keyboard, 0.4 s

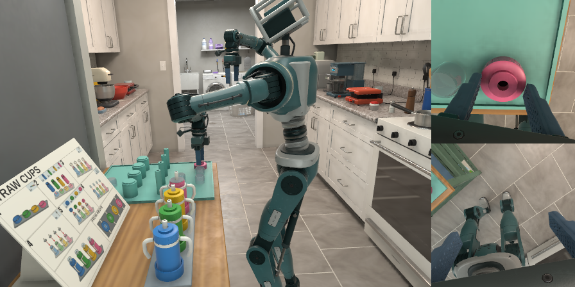R 79 151 1527, 0 100 0, 39 0 92, 110. L -87 478 1267, 0 100 0, 17 0 99, 54. Base. Camera 522, -1 30 95, 100 3 0

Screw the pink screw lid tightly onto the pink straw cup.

L> f3
